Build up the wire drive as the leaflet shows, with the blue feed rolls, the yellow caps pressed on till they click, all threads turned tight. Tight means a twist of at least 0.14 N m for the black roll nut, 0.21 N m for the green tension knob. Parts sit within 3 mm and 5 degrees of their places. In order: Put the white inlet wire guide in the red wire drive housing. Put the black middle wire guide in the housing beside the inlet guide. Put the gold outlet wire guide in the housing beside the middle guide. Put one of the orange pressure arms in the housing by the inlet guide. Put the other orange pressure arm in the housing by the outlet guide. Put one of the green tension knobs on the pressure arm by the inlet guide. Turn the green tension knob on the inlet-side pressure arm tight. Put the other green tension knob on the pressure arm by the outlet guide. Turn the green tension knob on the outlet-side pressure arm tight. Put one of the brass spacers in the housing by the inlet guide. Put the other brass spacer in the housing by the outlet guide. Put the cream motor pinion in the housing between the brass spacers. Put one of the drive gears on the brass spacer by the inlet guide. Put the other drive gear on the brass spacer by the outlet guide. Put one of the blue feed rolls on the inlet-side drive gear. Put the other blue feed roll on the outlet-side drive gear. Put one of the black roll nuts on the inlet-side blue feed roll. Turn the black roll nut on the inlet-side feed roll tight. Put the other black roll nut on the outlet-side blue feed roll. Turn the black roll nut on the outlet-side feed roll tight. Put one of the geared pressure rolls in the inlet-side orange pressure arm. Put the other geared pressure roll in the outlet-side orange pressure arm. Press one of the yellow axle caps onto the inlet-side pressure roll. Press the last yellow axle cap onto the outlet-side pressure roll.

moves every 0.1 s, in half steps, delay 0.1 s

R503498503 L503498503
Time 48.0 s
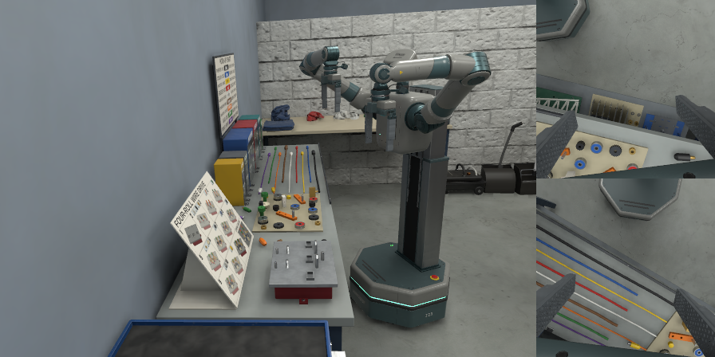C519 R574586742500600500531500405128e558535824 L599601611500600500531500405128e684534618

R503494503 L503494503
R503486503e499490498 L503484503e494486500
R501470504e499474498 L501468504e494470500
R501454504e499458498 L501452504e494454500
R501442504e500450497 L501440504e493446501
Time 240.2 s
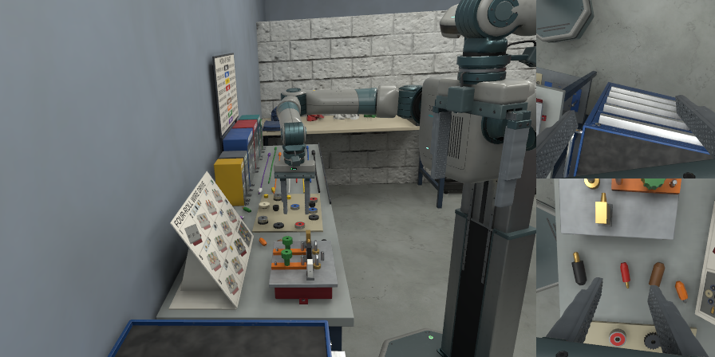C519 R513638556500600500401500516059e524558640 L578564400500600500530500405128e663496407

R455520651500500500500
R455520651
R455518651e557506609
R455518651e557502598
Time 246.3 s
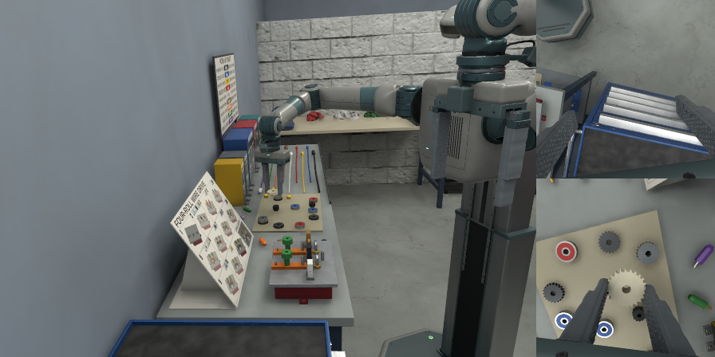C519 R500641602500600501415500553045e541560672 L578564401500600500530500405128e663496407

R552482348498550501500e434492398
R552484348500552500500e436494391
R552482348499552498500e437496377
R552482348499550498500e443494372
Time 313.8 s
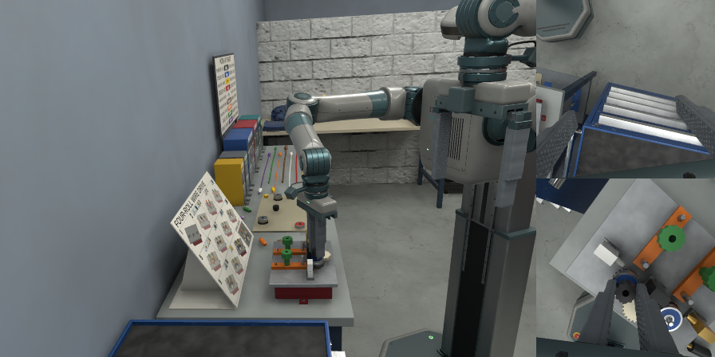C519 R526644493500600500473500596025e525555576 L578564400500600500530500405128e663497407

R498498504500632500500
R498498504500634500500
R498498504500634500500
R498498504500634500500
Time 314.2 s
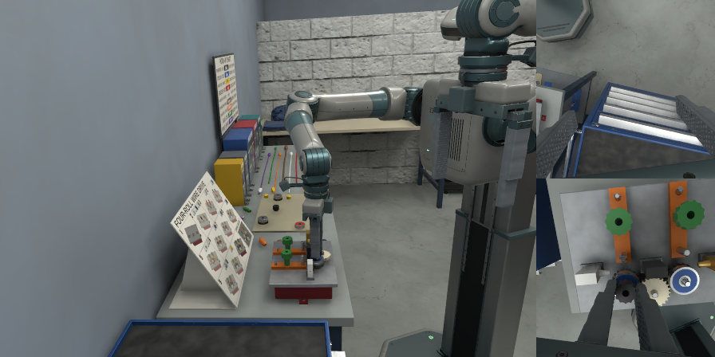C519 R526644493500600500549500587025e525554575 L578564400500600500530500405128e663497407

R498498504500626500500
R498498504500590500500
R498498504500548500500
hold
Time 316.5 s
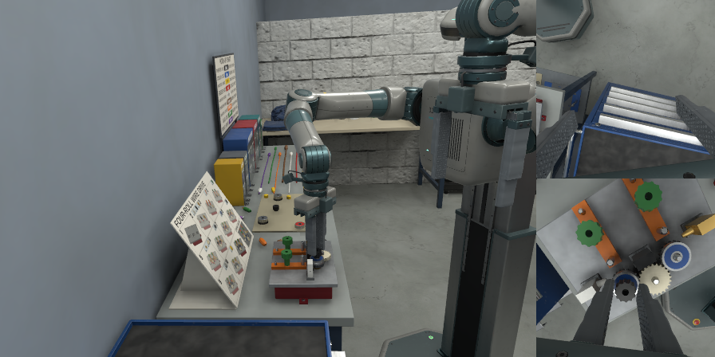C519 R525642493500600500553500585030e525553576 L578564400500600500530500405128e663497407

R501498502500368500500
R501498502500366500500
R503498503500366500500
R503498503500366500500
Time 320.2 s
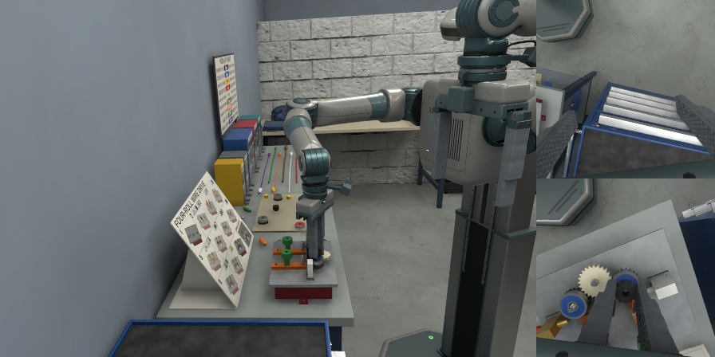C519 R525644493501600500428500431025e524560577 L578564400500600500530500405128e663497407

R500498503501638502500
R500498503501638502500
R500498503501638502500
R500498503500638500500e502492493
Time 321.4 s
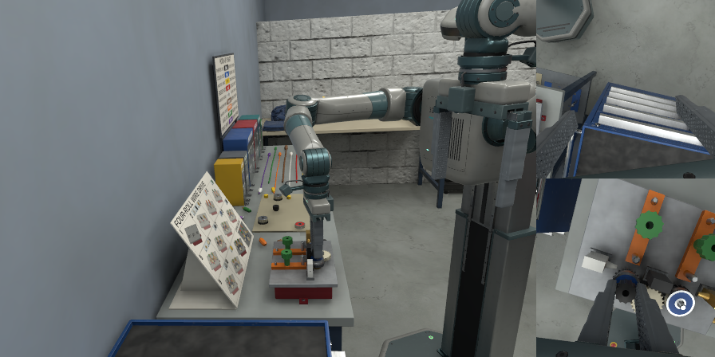C519 R526644493500600500510500599025e524557577 L578564400500600500530500405128e663497407

R498498504500638500500
R498498504500622500500
R498498504500580500500
hold
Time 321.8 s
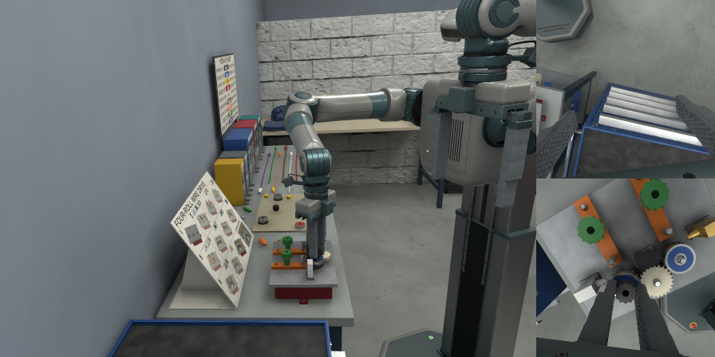C519 R526644493500600500576500565025e525555576 L578564400500600500530500405128e663498408

R498498504500512500500
hold
hold
R503498503
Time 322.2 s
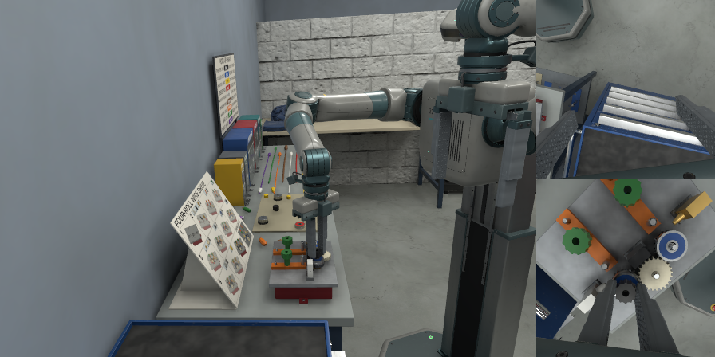C519 R526644493500600500582500557025e525555576 L578564400500600500530500405128e663498408

hold
hold
hold
R501498504500500500510
R501498504500500500505
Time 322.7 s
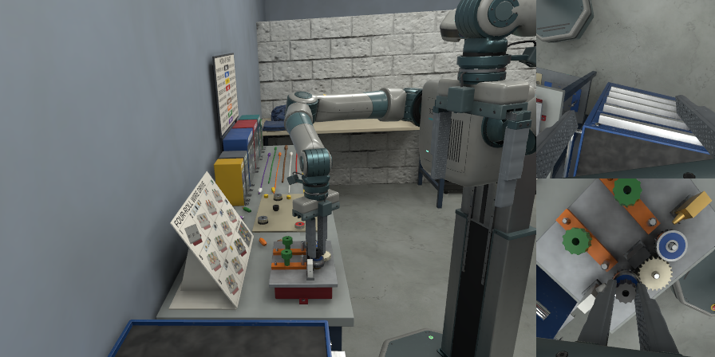C519 R526644493500600500582500557030e525555576 L578564400500600500530500405128e663498408

hold
R500494503
R500488503
R500484503500472500500
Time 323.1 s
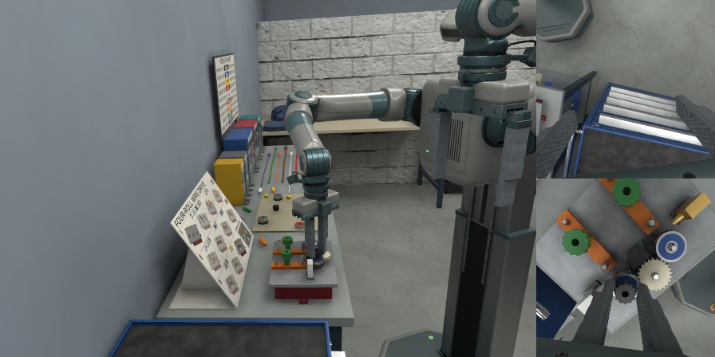C519 R525644493500600500582500557030e525554576 L578564400500600500530500405128e663498408

R500488503500430500500
R501494504500392500500
R501498504500374500500
R503498503500368500500
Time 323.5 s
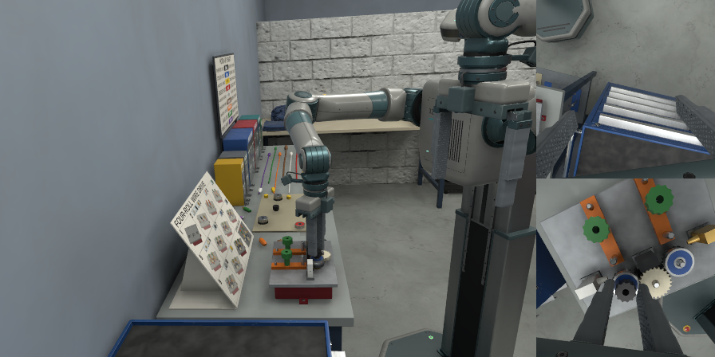C519 R525642493500600500544500590030e525555576 L578564400500600500530500405128e663498408

R501498502500368500500
R501498502500368500500
R501498502500368500500
R503498503500366500500
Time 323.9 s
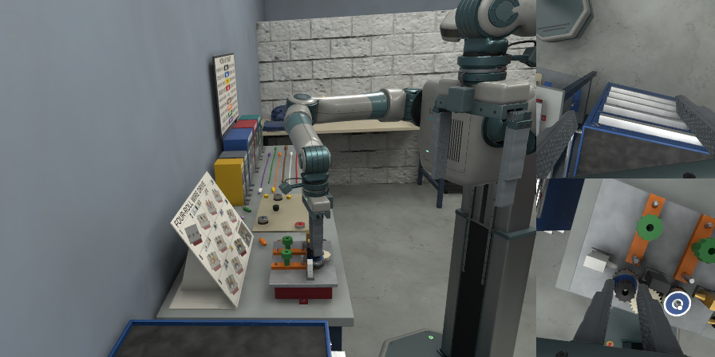C519 R525642493500600500468500595030e524557576 L578564400500600500530500405128e663498408

R503498503500366500500
R503498503500366500500
R503498503500366500500
R503498503500368500500e502502496
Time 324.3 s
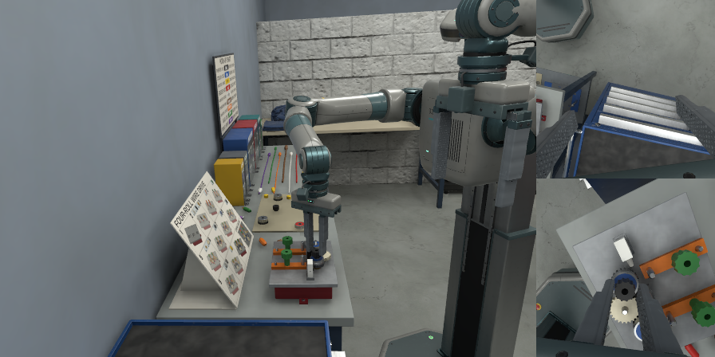C519 R525642493500600500410500544030e524558577 L578564400500600500530500405128e663498408

R500498503499368498500
R500498503499368498500
R500496503500366500500
R503498503500366500500
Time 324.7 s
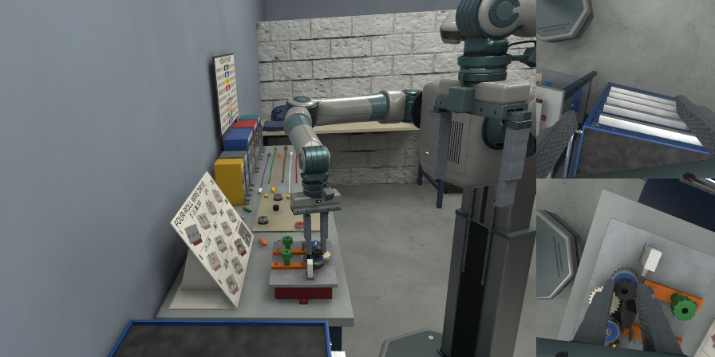C519 R525642493500600500405500468030e524559577 L578564400500600500530500405128e663499408

R503498503500366500500
R503498503500368500500
R501498502500368500500e500506497
R501498502500368500500
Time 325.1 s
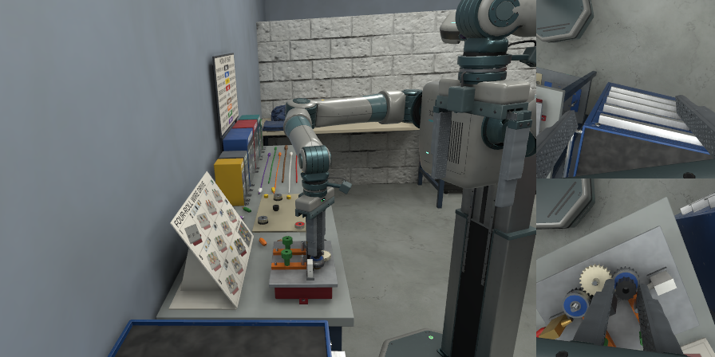C519 R525642493500600500456500410030e524560577 L578564400500600500530500405128e663498408

R501498502500366500500
R503502503500366500500
R503498503500366500500
R501502504500394500500
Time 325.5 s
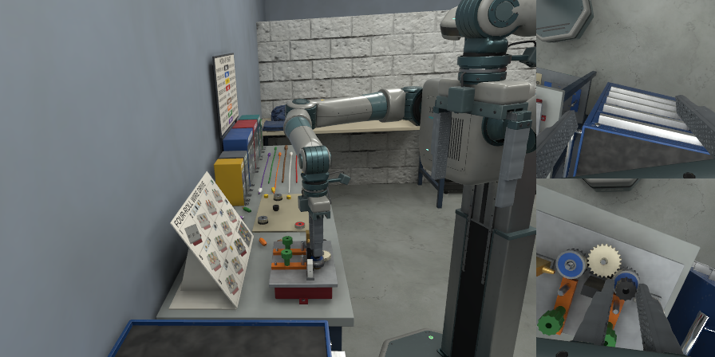C519 R525642493500600500532500405030e524561577 L578564400500600500530500405128e663497407

R501508504500436500500
R501512504
hold
hold
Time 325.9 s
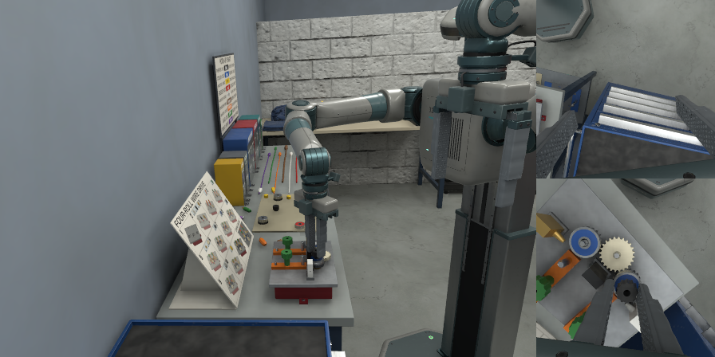C519 R525644493500600500558500418030e524562577 L578564400500600500530500405128e663497407

R501498502500500500470
hold
hold
hold
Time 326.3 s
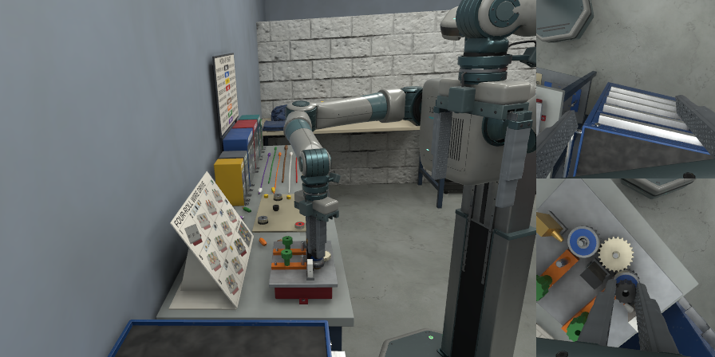C519 R525644493500600500558500418025e524562577 L578564400500600500530500405128e663497407

hold
R501498504500530500500
R501498504500574500500
R501498504500612500500e500496494
R501498504500630500500
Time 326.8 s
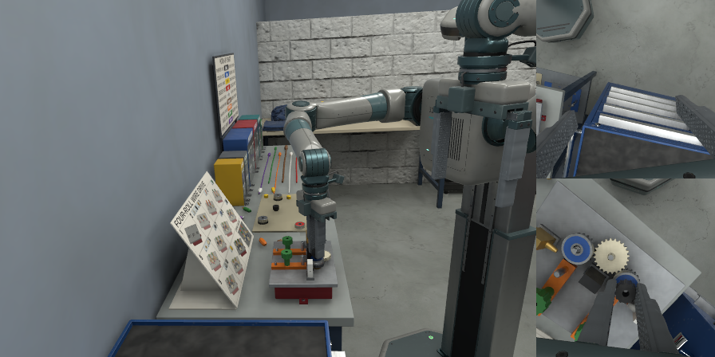C519 R525644493500600500528500404025e524562577 L578564400500600500530500405128e663497407

R501498504500636500500
R501498504500638500500
R501498504500638500500
R500498503500638500500
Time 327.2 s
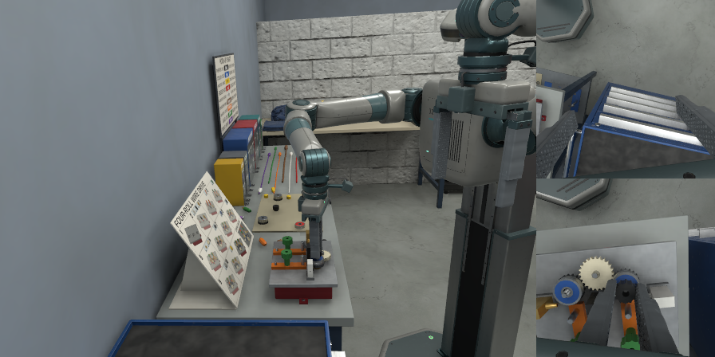C519 R525644493500600500450500413025e524561577 L578564400500600500530500405128e663498408

R500498503500638500500
R500498503501638502500
R500498503500638500500e502494493
R500498503500638500500
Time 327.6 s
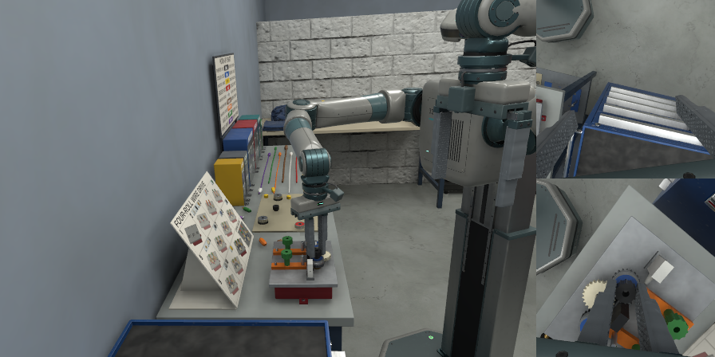C519 R525644493500600500403500476025e524561577 L578564400500600500530500405128e663498408

R500498503500638500500
R500498503500638500500
R500498503500638500500
R500498503500638500500
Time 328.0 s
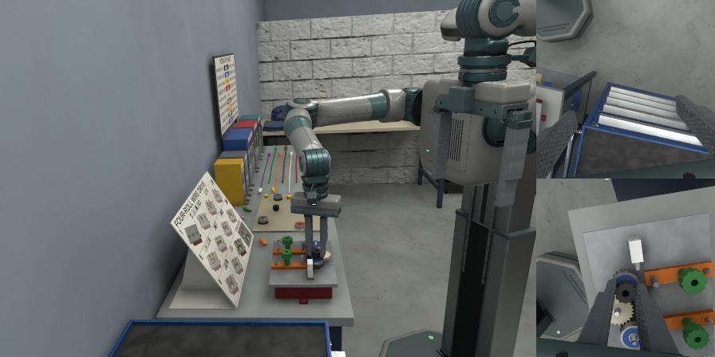C519 R526644493500600500416500554025e524560577 L578564400500600500530500405128e663497407

R500498503500638500500
R500498503500638500500e503492492 Le494502500
R500498503500638500500
R498498504500638500500
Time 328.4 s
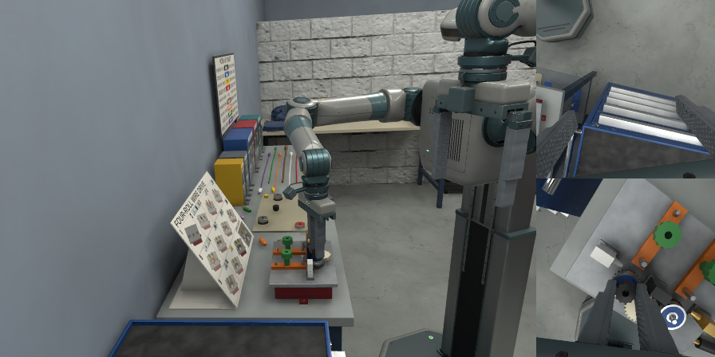C519 R526644493500600500482500598025e524559577 L578564400500600500530500405128e663497407

R498498504500638500500
R498498504500638500500
R498498504500610500500
R498498504500566500500
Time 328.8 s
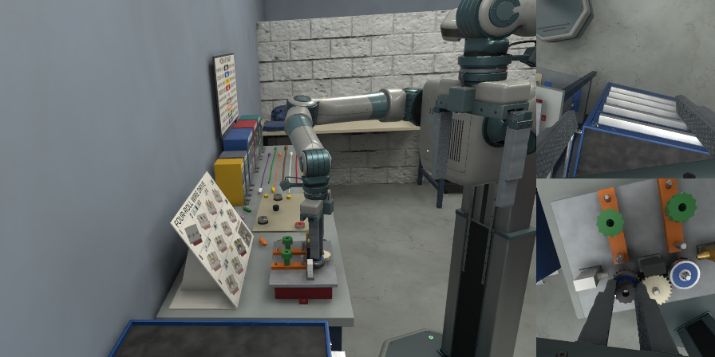C519 R526644493500600500556500583025e524558576 L578564400500600500530500405128e663497407

R498498504500528500500
hold
hold
hold
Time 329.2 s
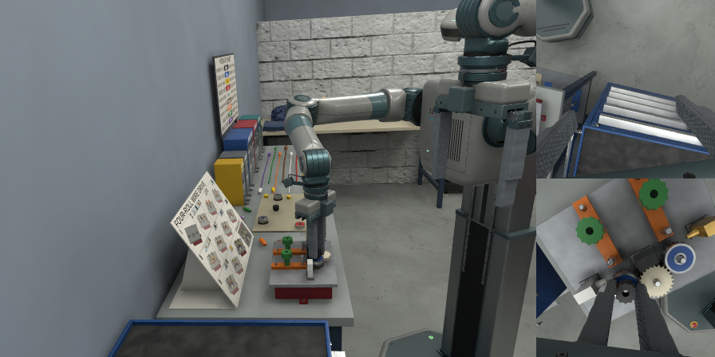C519 R526644493500600500566500575025e524558576 L578564400500600500530500405128e663497407

R501498504
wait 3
R501498504500500500510
R501498504500500500505
hold
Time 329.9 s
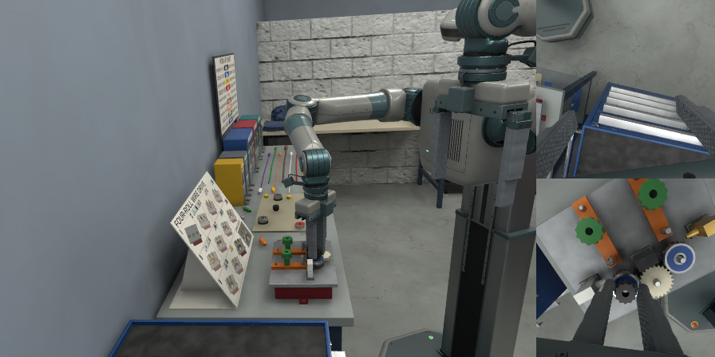C519 R525644493500600500566500575035e524557576 L578564400500600500530500405128e663497407

R501498502
hold
hold
hold
hold
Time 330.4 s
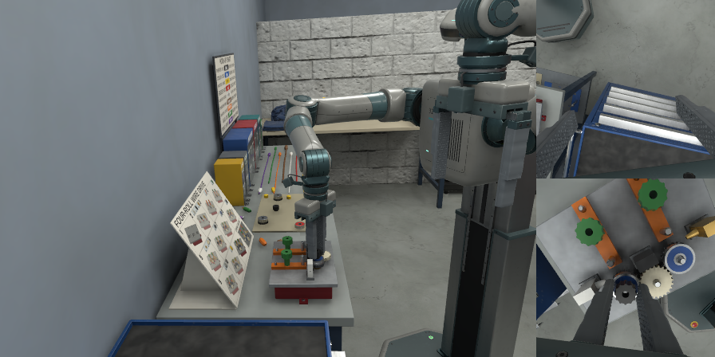C519 R525644493500600500566500575030e525558576 L578564400500600500530500405128e663498407

hold
R501492504
R500484503500494500500
R500484503500460500500
R500490503500418500500
R501496504500386500500
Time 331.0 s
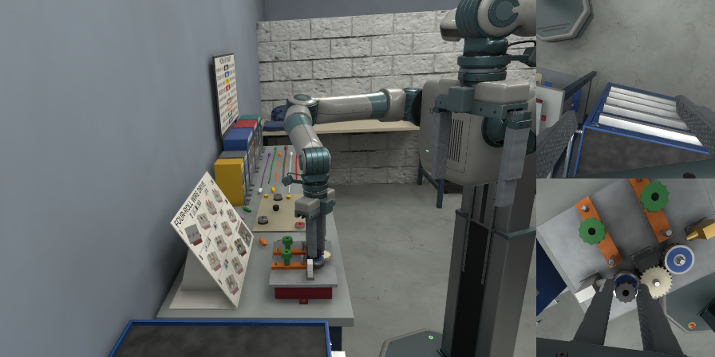C519 R525643493500600500557500582030e524557576 L578564400500600500530500405128e663498407

R501498504500372500500
R503498503500368500500
R503498503500366500500
R503498503500366500500
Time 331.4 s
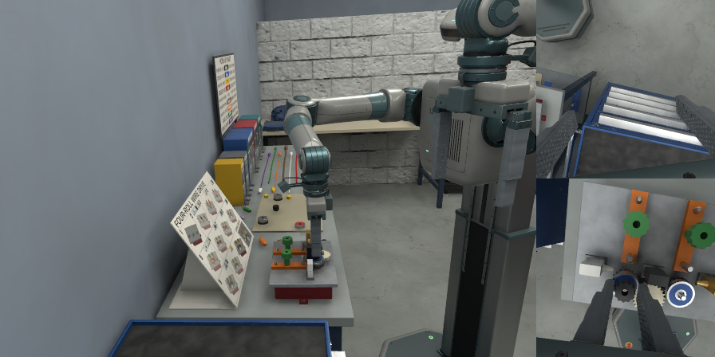C519 R525643493500600500486500599030e524558577 L578564400500600500530500405128e663498407

R501498502500366500500
R501498502499368498500
R501498502499368498500
R501498504500368500500
